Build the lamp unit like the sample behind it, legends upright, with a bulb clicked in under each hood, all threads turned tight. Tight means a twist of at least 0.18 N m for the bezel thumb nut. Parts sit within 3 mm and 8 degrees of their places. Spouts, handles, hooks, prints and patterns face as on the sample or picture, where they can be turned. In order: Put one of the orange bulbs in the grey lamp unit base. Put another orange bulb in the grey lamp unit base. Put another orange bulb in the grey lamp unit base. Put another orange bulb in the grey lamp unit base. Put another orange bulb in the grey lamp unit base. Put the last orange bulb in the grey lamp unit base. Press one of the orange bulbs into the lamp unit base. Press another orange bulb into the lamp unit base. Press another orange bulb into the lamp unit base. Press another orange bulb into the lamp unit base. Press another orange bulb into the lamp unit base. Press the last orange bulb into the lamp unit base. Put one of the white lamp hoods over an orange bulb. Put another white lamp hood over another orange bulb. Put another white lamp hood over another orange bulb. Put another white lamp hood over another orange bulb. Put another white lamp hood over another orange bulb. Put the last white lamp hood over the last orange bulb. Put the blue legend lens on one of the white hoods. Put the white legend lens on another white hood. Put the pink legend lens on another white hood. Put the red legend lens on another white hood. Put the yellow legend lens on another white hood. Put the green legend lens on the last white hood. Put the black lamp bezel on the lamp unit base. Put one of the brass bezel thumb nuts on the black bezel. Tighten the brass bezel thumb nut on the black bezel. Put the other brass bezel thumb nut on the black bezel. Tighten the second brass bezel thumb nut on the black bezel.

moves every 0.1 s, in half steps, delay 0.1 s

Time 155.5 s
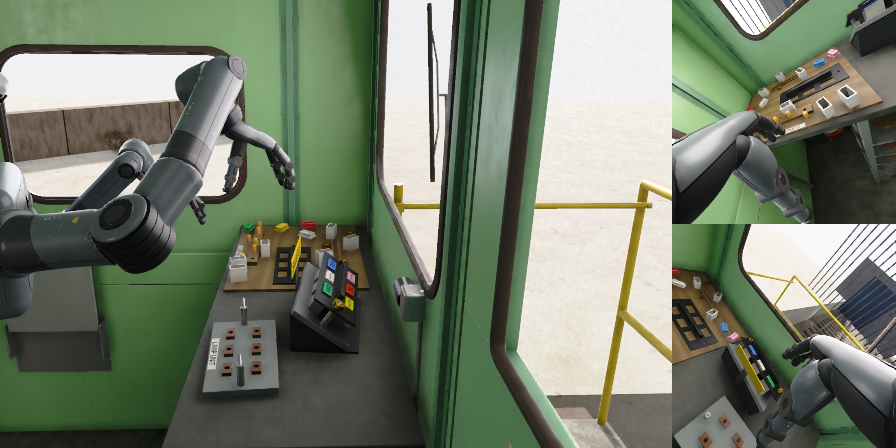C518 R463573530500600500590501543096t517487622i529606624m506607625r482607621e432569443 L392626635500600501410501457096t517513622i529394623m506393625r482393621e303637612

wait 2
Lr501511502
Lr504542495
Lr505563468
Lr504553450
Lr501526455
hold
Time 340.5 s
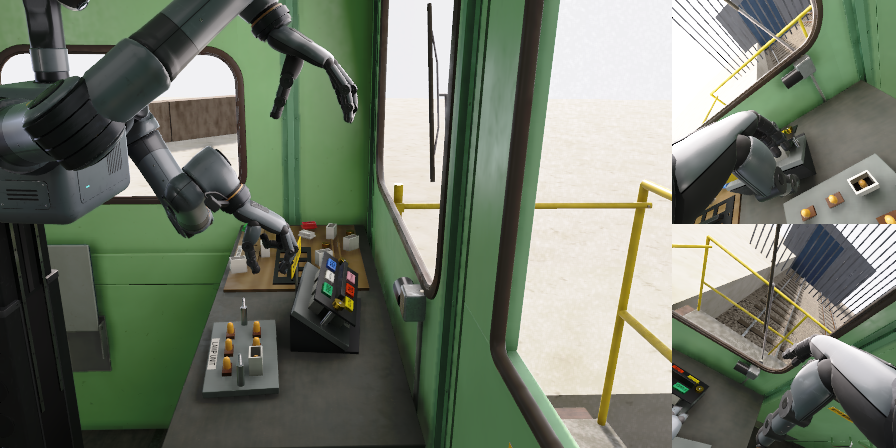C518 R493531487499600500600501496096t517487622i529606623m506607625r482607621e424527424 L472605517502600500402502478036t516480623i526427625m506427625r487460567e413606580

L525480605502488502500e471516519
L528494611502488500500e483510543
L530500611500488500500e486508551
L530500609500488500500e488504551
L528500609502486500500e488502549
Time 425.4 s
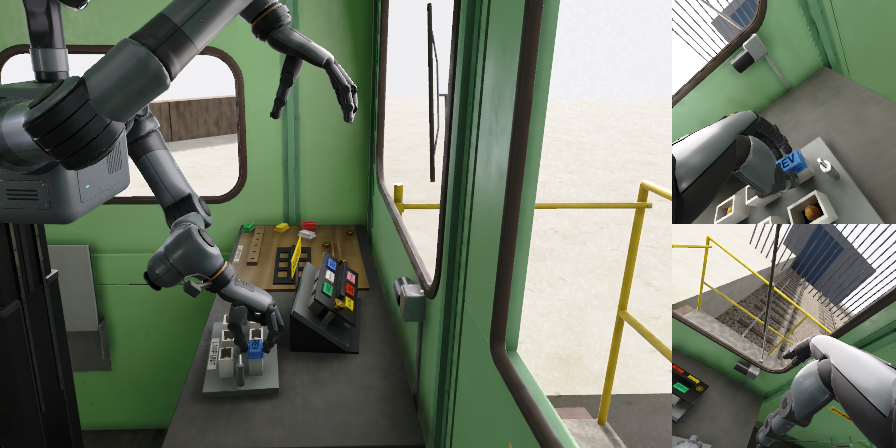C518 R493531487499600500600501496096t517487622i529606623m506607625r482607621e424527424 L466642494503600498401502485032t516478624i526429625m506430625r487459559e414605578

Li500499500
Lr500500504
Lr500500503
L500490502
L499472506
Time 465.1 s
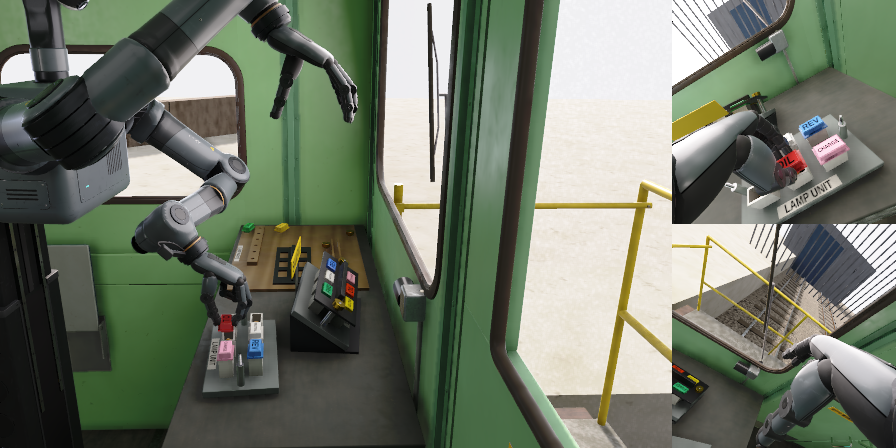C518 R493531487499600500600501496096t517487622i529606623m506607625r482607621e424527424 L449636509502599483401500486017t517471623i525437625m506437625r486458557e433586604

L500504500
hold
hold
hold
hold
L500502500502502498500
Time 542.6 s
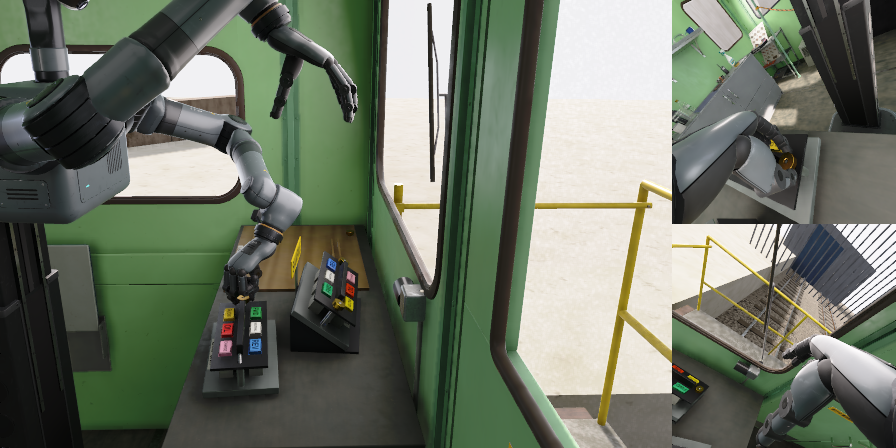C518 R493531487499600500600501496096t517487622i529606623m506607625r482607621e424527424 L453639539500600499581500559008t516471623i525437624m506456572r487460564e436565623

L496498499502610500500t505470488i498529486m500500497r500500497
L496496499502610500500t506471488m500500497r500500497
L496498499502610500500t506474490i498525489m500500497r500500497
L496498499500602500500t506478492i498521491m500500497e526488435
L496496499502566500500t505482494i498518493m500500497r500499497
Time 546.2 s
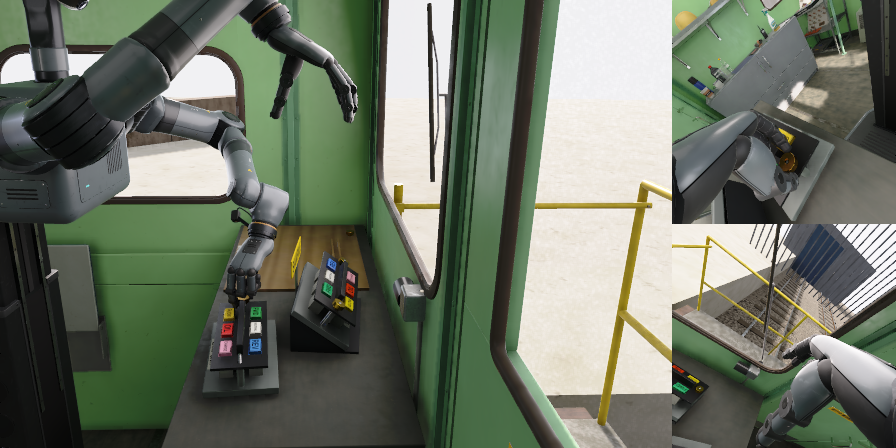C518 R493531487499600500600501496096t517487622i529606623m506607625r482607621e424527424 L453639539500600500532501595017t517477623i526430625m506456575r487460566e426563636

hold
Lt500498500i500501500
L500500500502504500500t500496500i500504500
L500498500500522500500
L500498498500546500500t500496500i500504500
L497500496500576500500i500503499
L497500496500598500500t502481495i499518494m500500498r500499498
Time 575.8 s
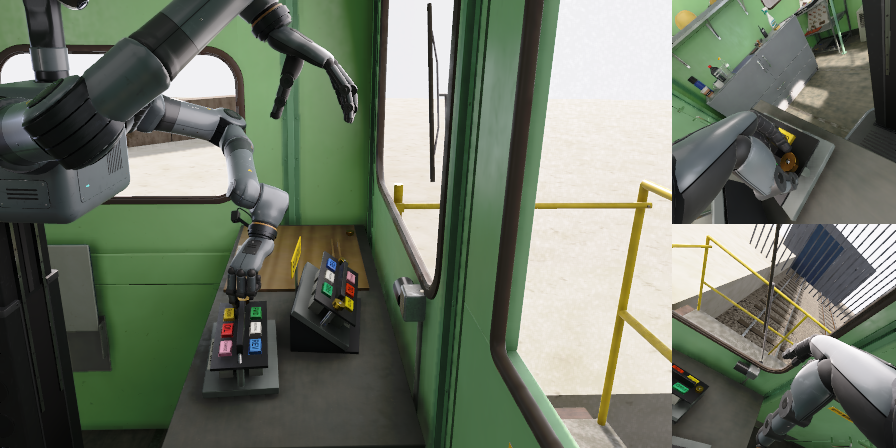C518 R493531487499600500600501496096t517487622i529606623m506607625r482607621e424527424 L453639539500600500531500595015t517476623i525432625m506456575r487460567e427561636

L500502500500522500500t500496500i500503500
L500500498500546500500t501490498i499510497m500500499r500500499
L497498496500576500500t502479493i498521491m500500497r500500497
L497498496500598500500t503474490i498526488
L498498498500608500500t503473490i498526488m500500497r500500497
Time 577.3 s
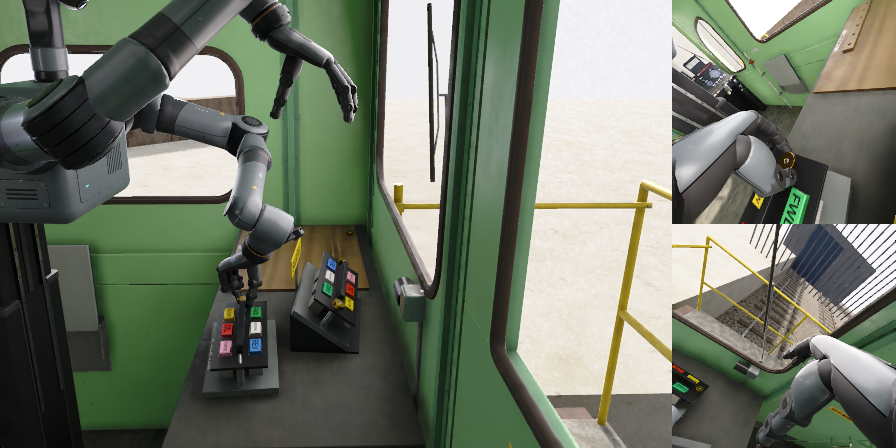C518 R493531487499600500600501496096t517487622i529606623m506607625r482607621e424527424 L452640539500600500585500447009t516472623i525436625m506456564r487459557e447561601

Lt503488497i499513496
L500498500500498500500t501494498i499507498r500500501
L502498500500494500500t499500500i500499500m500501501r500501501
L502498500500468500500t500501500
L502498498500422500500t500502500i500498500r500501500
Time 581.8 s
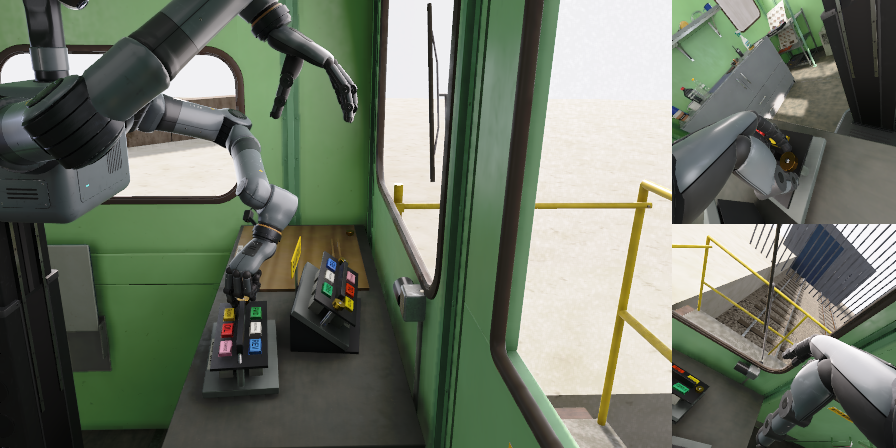C518 R493531487499600500600501496096t517487622i529606623m506607625r482607621e424527424 L453640539500600501538499593017t517477624i526431625m506456571r487460563e429560634

L500500498498484500500
Lm500500502r500500502
L500502500m500500502
hold
hold
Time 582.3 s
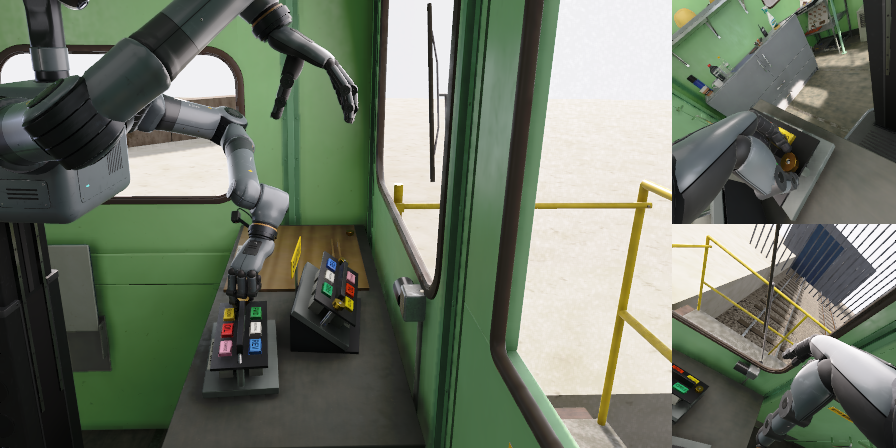C518 R493531487499600500600501496096t517487622i529606623m506607625r482607621e424527424 L453640539500600500531500595017t517477624i526431625m506457574r487460566e428560636

hold
Lt500497500i500503500r500500501
L500500500500504500500t500494500i499505500
L500500500500524500500
L500500498500546500500t501488497i499512496m500500499r500500499
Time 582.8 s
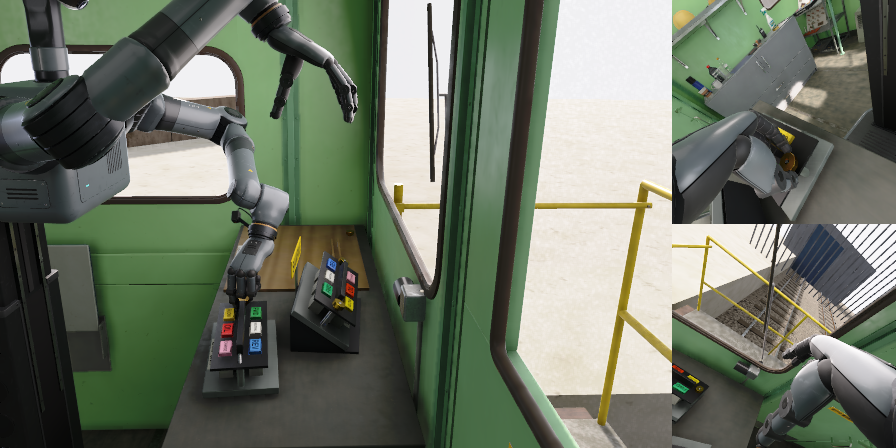C518 R493531487499600500600501496096t517487622i529606623m506607625r482607621e424527424 L453640539500600500534500594013t517475624i525434625m506457575r487460567e428560635

L497500496500574500500t502476492i498523491m500500497r500500497
L497500496500596500500i498521491
L497498496498608500500t503476491i498522490m500500497r500500497e556502420
L497498496498610500500t504476491m500500497r500500497
L498498498500610500500t504477492i498521491m500500497r500500497
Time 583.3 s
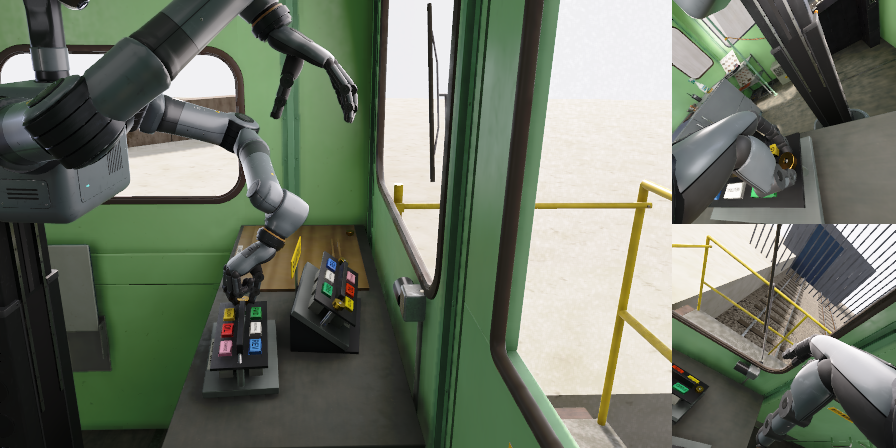C518 R493531487499600500600501496096t517487622i529606623m506607625r482607621e424527424 L452640539500600499594500533007t516471623i525437624m506456571r487460563e440562618

L496498499502610500500t504478492m500500497r500500497
L496498499502610500500t504480493i499520492m500500497r500500497e532490422
L498498500502602500500t504481494i499518493m500500497
L498496500502566500500t504483495i499517494m500500497r500499497
Lt503484495i499516494m500500497
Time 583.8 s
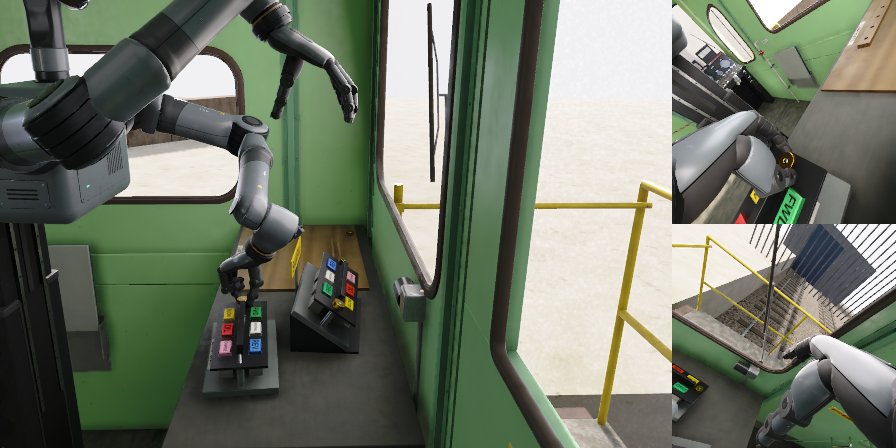C518 R493531486499600500600501496096t517487622i529606623m506607625r482607621e424527424 L452640539500600500586500448008t516471623i525436624m506456566r487459559e447561601

Li499515494m500499498
Lt502485496i499514495r500499499
Lt502486496m500499499
Lt503484495i499516494r500499499
Lt503483495
L498494498t503479494i498520493
Lt503478493i498522492
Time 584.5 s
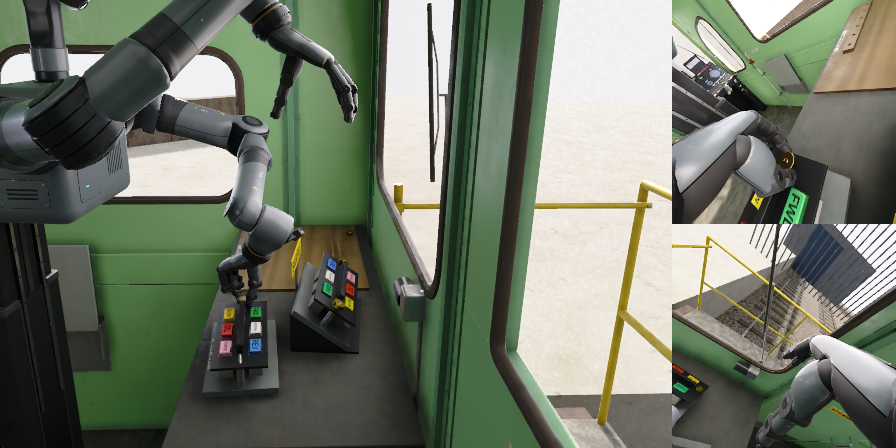C518 R493531487499600500600501496096t517487622i529606623m506607625r482607621e424527424 L452640539500600501585500447009t516471623i525436624m506455563r486458556e447561600

hold
Lt503480494i498519493
Lt504485496i499514495
Lt502492498i500507498
L500496498500496500500t500499500i500501500
L500496498500466500500t499500500i500499500
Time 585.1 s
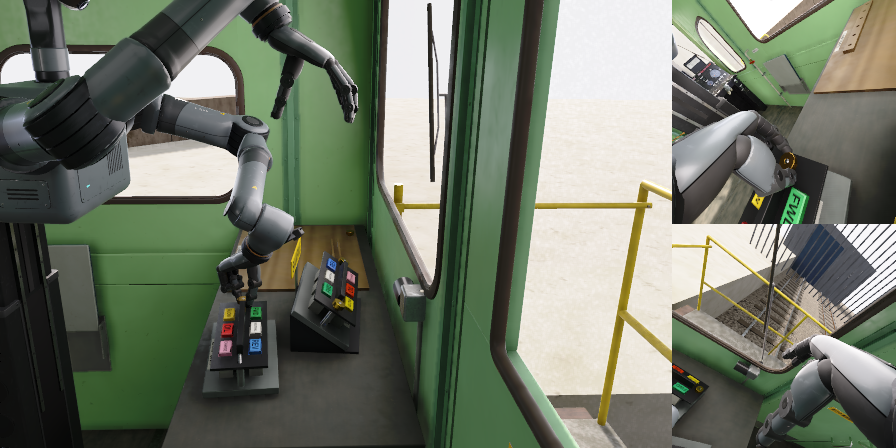C518 R493531487499600500600501496096t517487622i529606623m506607625r482607621e424527424 L452640539500600501585500447009t516472623i525436625m506455563r486458556e447561600

L500498498500422498500t499501500i500499500
L502500500500392498500t500502499i500499499e475506571
L502500502500382500500t500503499i500499499
L502500502498378500500t501504500i500497500e458500590
L502502502498378500500m500500502r500501502
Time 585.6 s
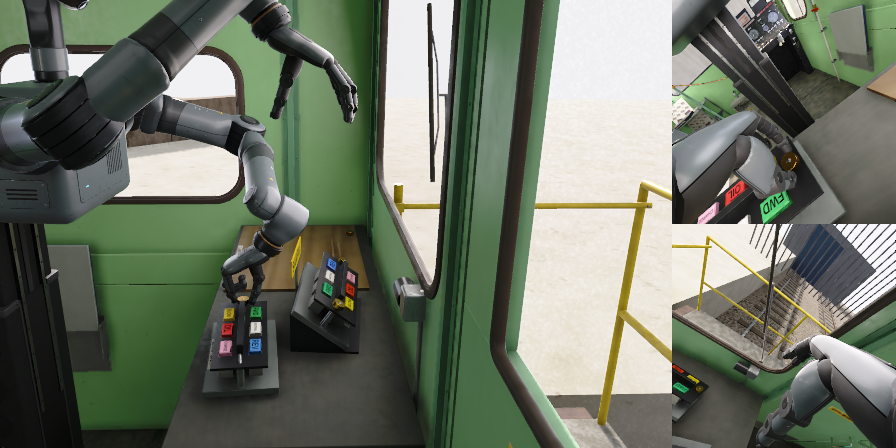C518 R493531487499600500600501496096t517487622i529606623m506607625r482607621e424527424 L452639538501600501599499515013t515474623i525434625m506455563r486458556e443562613

L503502504500380500500t501502500m500501506r500501505
L503502504500382500500t501500500i500499500m500502507r500500506e440484583
L500500502500406500500m500501507r500501505
L498500500498452500500m500500506r500501505
L498502498498486498500r500501504
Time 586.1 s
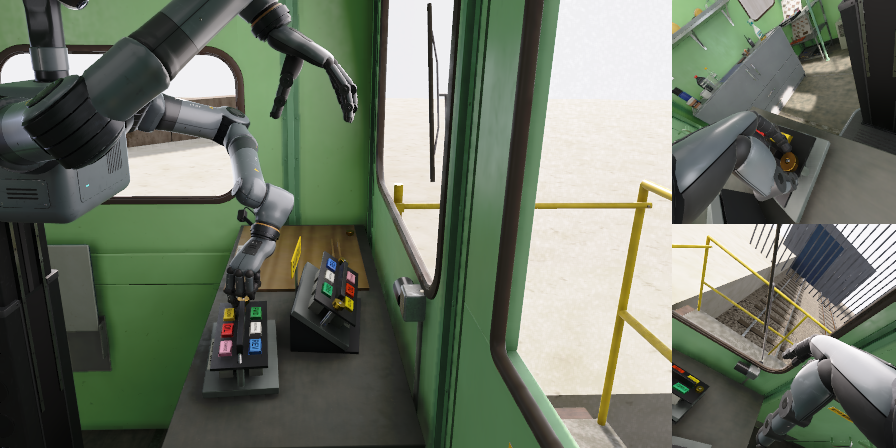C518 R493531487499600500600501496096t517487622i529606623m506607625r482607621e424527424 L453639539499600501533499594016t516477623i526431625m506457571r487459563e428560635

hold
L502500500500500500500r500500502
Lt500496500i499505500m500500501
hold
L498500500500512500500
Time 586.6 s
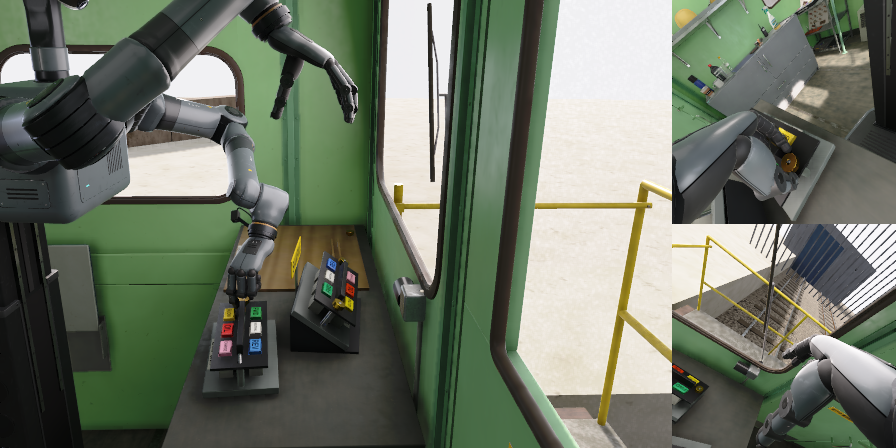C518 R493531487499600500600501496096t517487622i529606623m506607625r482607621e424527424 L453639539500600500531500595016t516476623i525431625m506456574r487459567e428560636

L498500500500532500500t501491498i499509497m500500499r500500499
L498500498500558500500t503478493i498521491m500500497r500500497
L497500496500586500500
L497498496500602500500t503475492i498522491m500500497r500500497
L497498496500608500500t504471489i498526488m500500497r500500497e555502416
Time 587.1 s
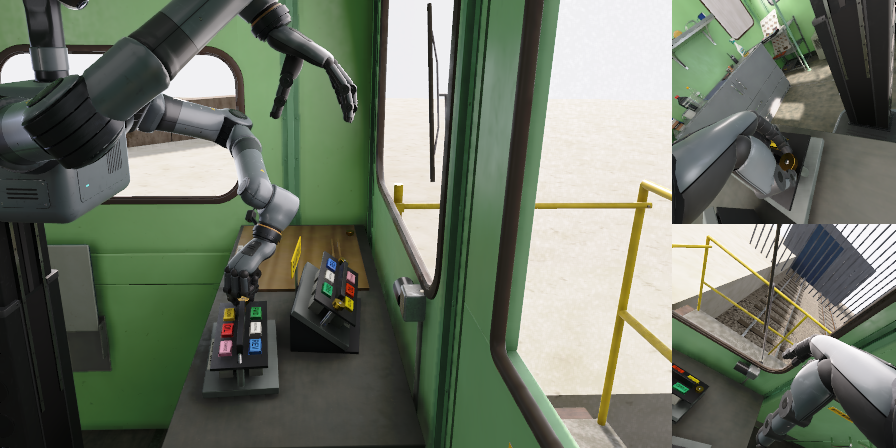C518 R493531487499600500600501496096t517487622i529606623m506607625r482607621e424527424 L453640539500600500573500568008t516472623i525438624m506456572r487459564e436562625

L498498498500610502500t505469487i498528485m500500497r500500497
L498496498500610502500t506468487i498529485m500500497r500500497
L498496498500608500500t506467486i497531484m500500497r500500497
L498498498500610498500t506470489i497528487m500500497e529488426
L498496498500590500500t506474491i498525489m500500497r500499497
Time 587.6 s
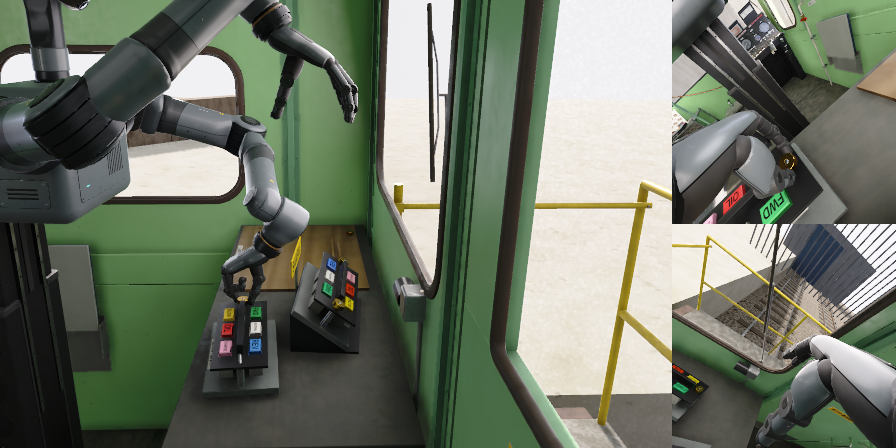C518 R493531487499600500600501496096t517487622i529606623m506607625r482607621e424527424 L452640539499600500599500486007t514471622i525438624m506456568r487459560e445562608

L498496498502548500500t506478493i498521491m500500497
Lt506483495i499517493
Lt505488497i499513496m500499498r500499499
Lt504490498i499511497
Lt502494499i500506499
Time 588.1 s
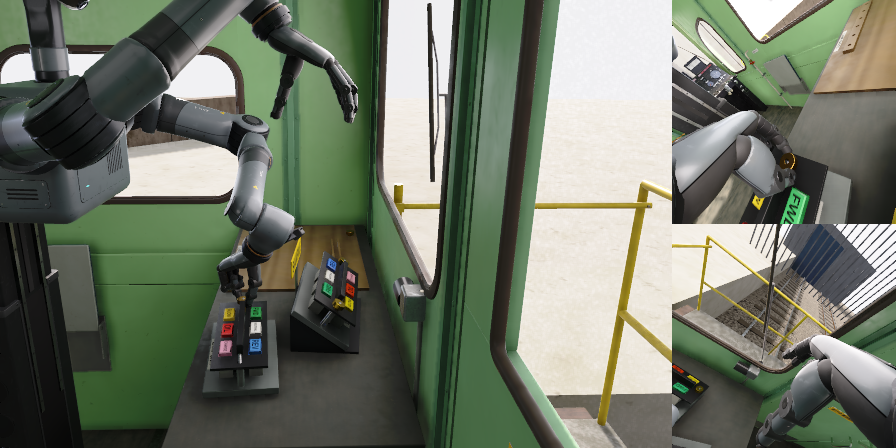C518 R493531487499600500600501496096t517487622i529606623m506607625r482607621e424527424 L452639539500600500585500447009t516472623i525437624m506456564r487458557e447561600

L500498498500494500500t500499500i500501500m500501501r500501500
L500500498500470500500t499500500i500500499
L500500498500426498500t499501499i500499499
L502500498500394498500t499502499i500499499e476508567
L504500499500382500500t500502500i500499500
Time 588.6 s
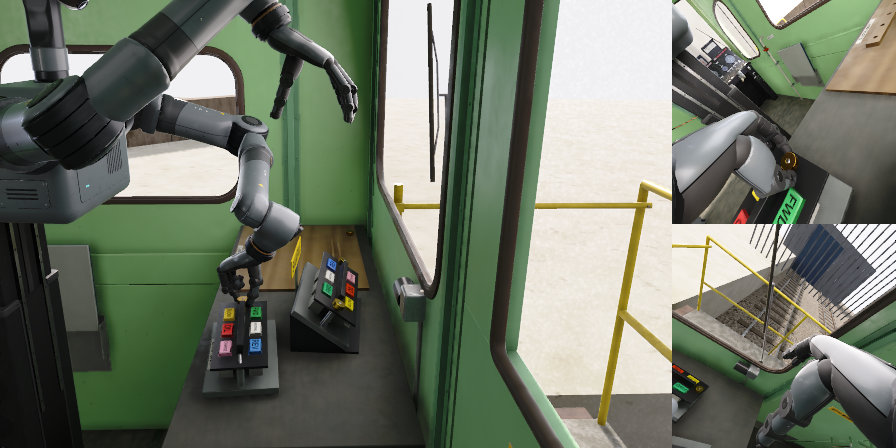C518 R493531486499600500600501496096t517487622i529606623m506607625r482607621e424527424 L452639538501600500598500481012t515474623i525434624m506456565r487459557e445562608

L502500502500380500500t500503500i500498500e459500588
L502500502500378500500t500502500
L502500502500380500500t501502500m500500504r500501504
L503502504500382500500i500499501m500500506r500501505e441484585
L500502502498402498500t502501501i500499501m500500506r500501507
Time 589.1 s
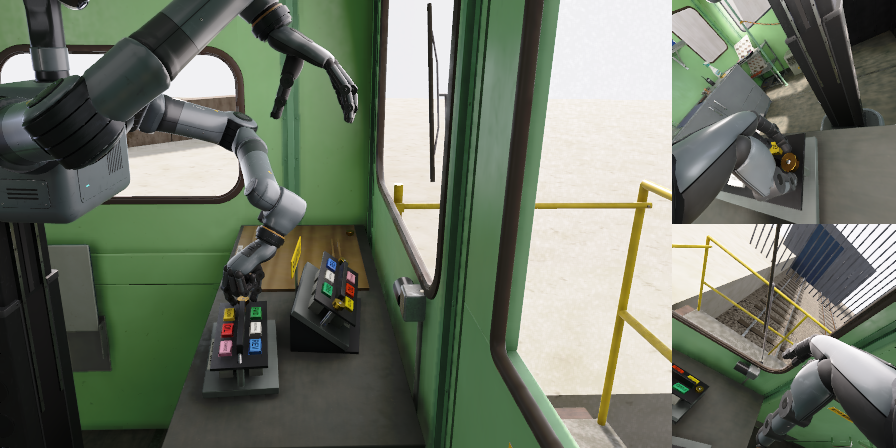C518 R493531487499600500600501496096t517487622i529606623m506607625r482607621e424527424 L453639539500600501562499579015t515477623i525432624m506457567r487459559e432561631

L500500500498446498500m500500506r500500506
L498500500498482500500i500499500
Lm500499503r500500503
hold
hold
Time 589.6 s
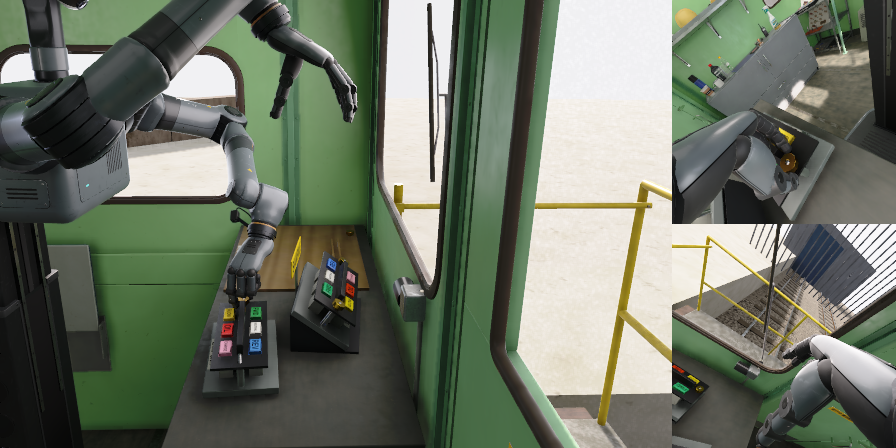C518 R493531487499600500600501496096t517487622i529606623m506607625r482607621e424527424 L453639539500600500531500595017t517478624i526431625m506456574r487460566e428560636

Lm500500501
L498502500
hold
hold
hold
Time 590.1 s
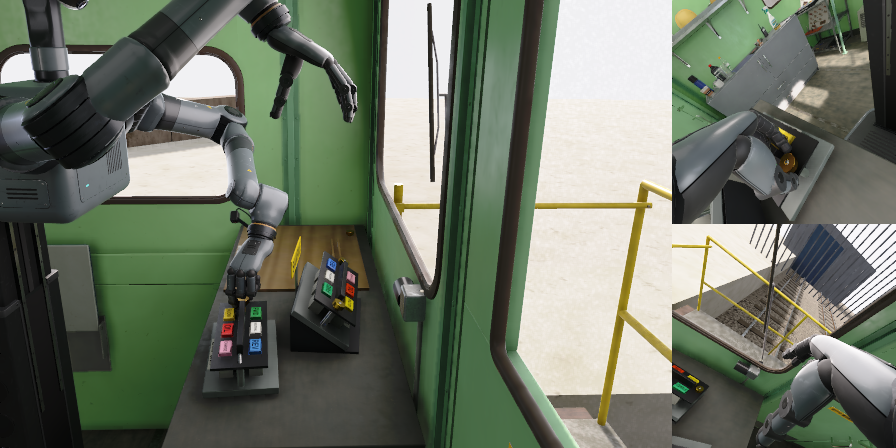C518 R493531487499600500600501496096t517487622i529606623m506607625r482607621e424527424 L453640539500600500531500595017t517478624i526431625m506456575r487460567e428560636

Lt500495500i499505500
L500500502500506500500
L500500500500524500500t500495500
L500500498500546500500t501489498i499510497m500500499r500500499
L498500498500574500500t502478493i498520492m500500497r500500497
L498500498500598500500t503472489i498525488
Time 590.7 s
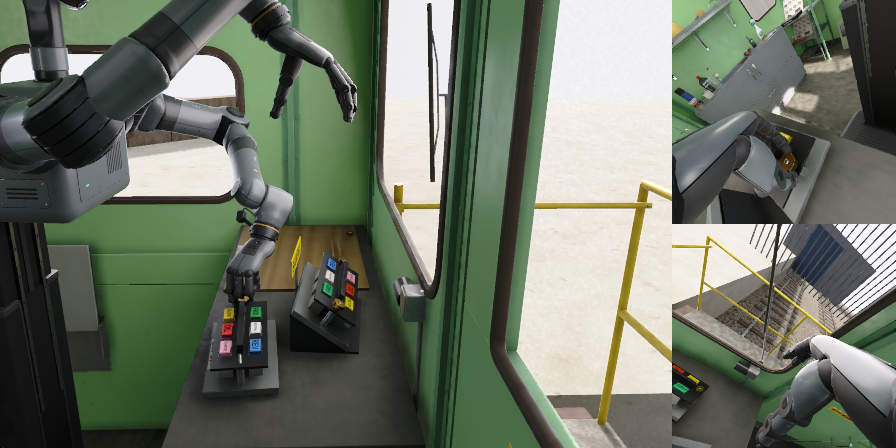C518 R493531487500600500600500496096t517487622i529606623m506607625r482607621e424527424 L453640539500600500553500585010t517473624i525436625m506456575r487460566e432561630

L497500496500608500500t502476491i498522490m500500497r500500497e556506418
L497498496500610500500t503476492i498523491m500500497r500500497
L498498498500610500500t504474491i498524490m500500497r500500497
L498498498500610500500t505475491i498523490m500500497r500500497e537496417
L498498498502610500500t505479493i499520492m500500497r500500497
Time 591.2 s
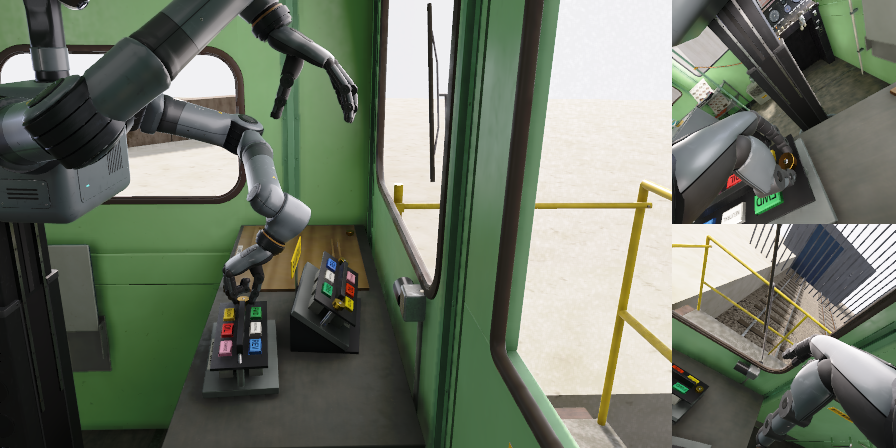C518 R493531487499600500600501496096t517487622i529606623m506607625r482607621e424527424 L452640539500600499600500503008t515471623i525437624m506456570r487460561e444562609

L496498501502602500500t504484495i499516494m500500497
L498498500502566500500t504487497i499513496m500500497r500499498
Lt503488497i499511496m500500497r500499498
Lt502490498i499510497m500500497
Lt501491498i499508497m500499498r500499499
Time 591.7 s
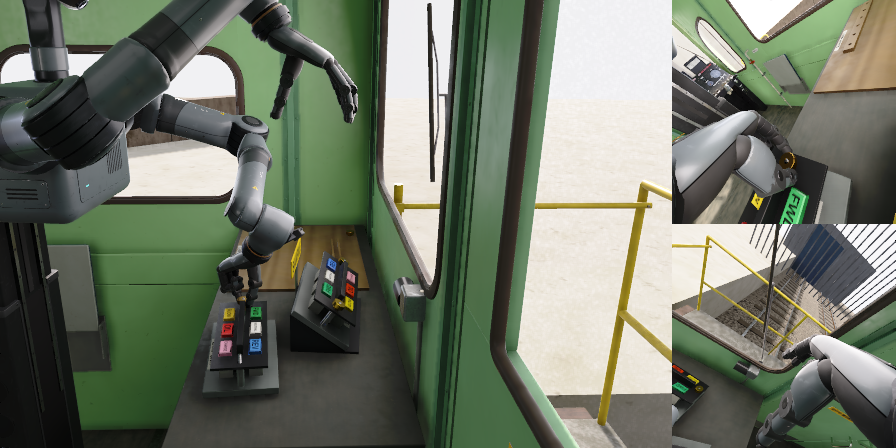C518 R493531487499600500600501496096t517487622i529606623m506607625r482607621e424527424 L452640539500600500585500447009t517472623i525437625m506456566r487459558e447561600

Lt501494499i500506499
L500498500500496500500t501498500i500502500m500500501
L500498500500486500500t500501500i500499500r500501501
L500500498500446500500e493500530
L502500498500404500500t500501499i500499499
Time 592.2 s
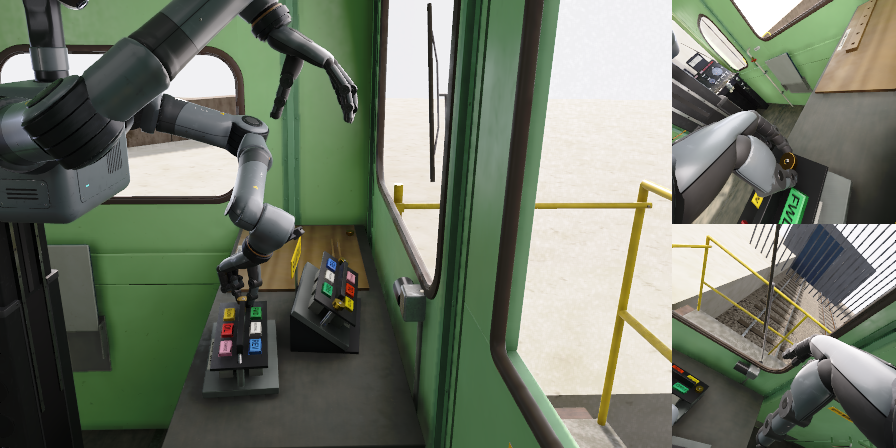C518 R493531487499600500600501496096t517487622i529606623m506607625r482607621e424527424 L452640539500600500587500451011t517474624i525435625m506456564r487458557e447561601

L504500499500382500500t500502500i500498500
L502502502500378500500t500503500i500498500e461504587
L502500502500380498500t500503500i500497500m500500501
L502500500500380498500t501502500m500501503r500500502
L502502500500380500500i500499500e441486588
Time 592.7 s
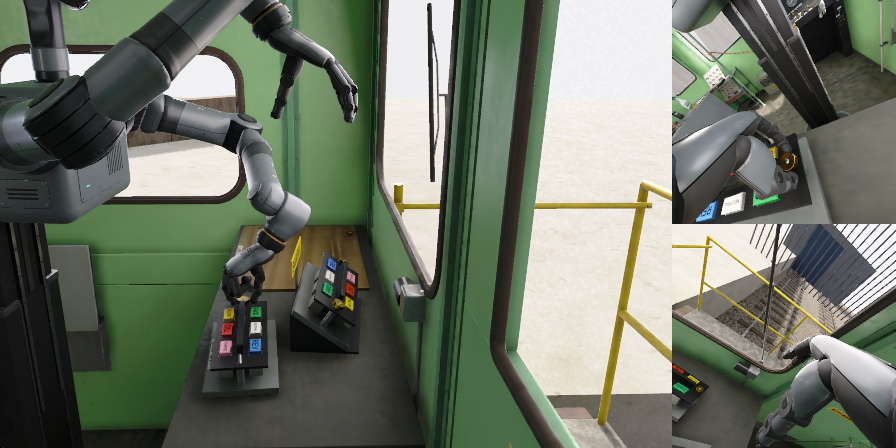C518 R493531487499600500600501496096t517487622i529606623m506607625r482607621e424527424 L453640539500600501588499547016t516477623i525432625m506456565r487459558e439562620

L502502502498386500500m500500504r500500504
L500500502498426500500i500499500
Lm500500502
Lm500500501
L502502498500500498500m500500503r500500502
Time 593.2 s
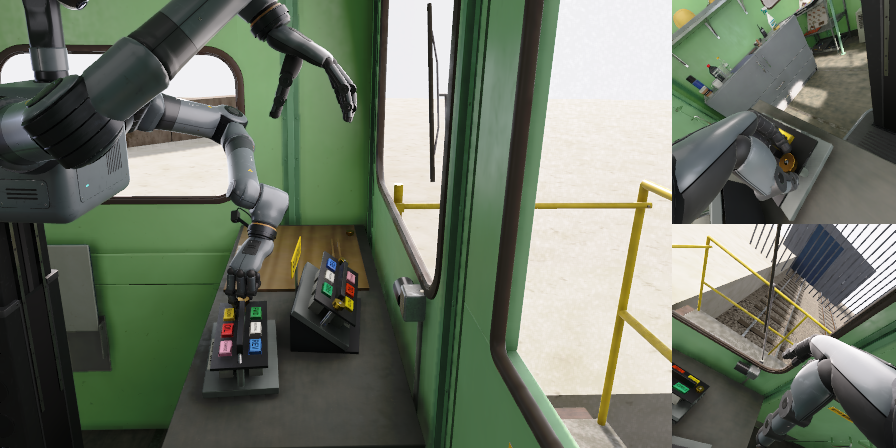C518 R493531487500600500600500496096t517487622i529606623m506607625r482607621e424527424 L453640539499600500531500595017t517477623i526431625m506456570r487459562e428559635

Lm500500504r500500503
hold
Lt500498500m500500503r500500503
L500500502t500495500i500503500
L500500500500502500500
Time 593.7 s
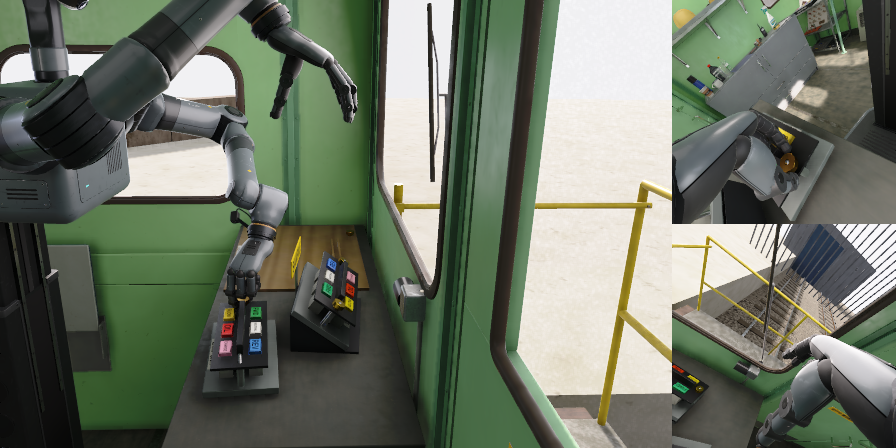C518 R493531487499600500600501496096t517487622i529606623m506607625r482607621e424527424 L453640539500600500531500595016t517477623i526431624m506456574r487459566e428559636

L500500500500520500500t500501500
L500500498500544500500i500503500
L500500498500572500500t500489498i499508498m500500499r500500499
L498500498500596500500t503471490i498524490m500500497r500500497
L498500498500608502500t506456479i497538478e554506420
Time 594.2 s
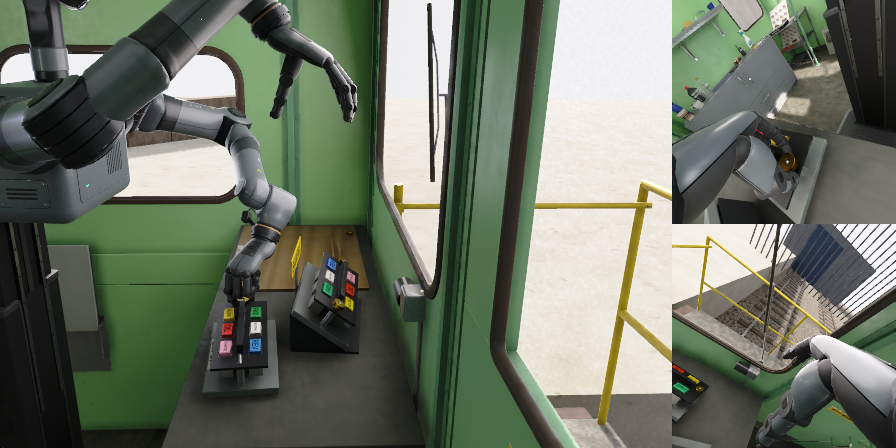C518 R493531487500600500600500496096t517487622i529606623m506607625r482607621e424527424 L453640539500600500558500581012t517475623i525436624m506456575r487459567e432561630

L498498498500610502500t506457477i497539475m500500497r500500497
L496498499500610500500t507458479m500500497r500500497
L495498497500610500500t509462481i497537479m500500497e537496417
L495496497500610500500t511466485i497532483m500500497r500500497
L495496497502604500500t512471489i498526488m500500497r500500497
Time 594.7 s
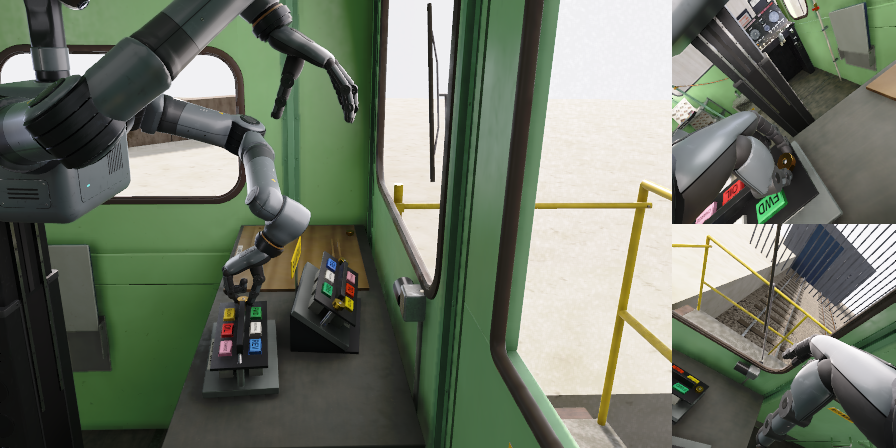C518 R493531487499600500600501496096t517487622i529606623m506607625r482607621e424527424 L452640540500600499599500485005t510469622i525438623m506456570r487459562e446561606

L495496497502568500500t511477493i498520492m500500497
Lt510484496i499514495m500500497r500499497
L498498500500506498500t506489498i499510497m500500497
Lt504492498i499507498m500500497
Lt503494499i499505499m500499498r500499499
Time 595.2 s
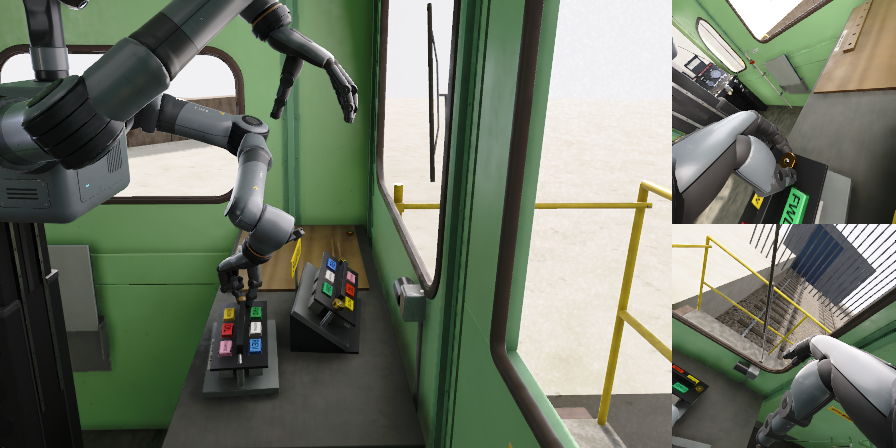C518 R493531487499600500600501496096t517487622i529606623m506607625r482607621e424527424 L452640539500600500584500446009t517472623i525437624m506456565r487458557e447561600

Lt503495499i500504499
Lt501498500i500502500m500500501
L500500500500494500500t499500500i500500499r500501501
L500500500500458500500t499501500i500499500e495500521
L500500498500416500500t500502500i500499500
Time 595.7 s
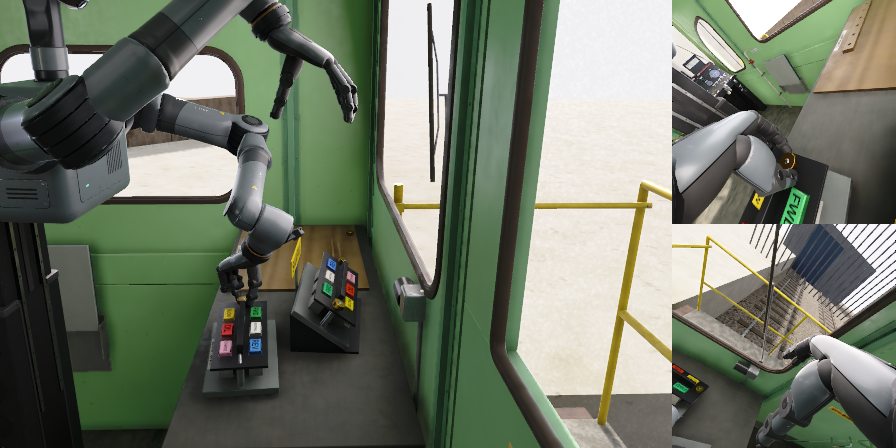C518 R493531487499600500600501496096t517487622i529606623m506607625r482607621e424527424 L452640539500600500587500451011t516473624i525435624m506456565r487458557e447561602

L502500500500394500500t500502500i500498500
L504500499500388500500t501503500i500497500e468504578
L502502502500388500500
L502502502500388500500t501503500i500499500m500500501
L502500500500388500500m500501504r500501503e449490585
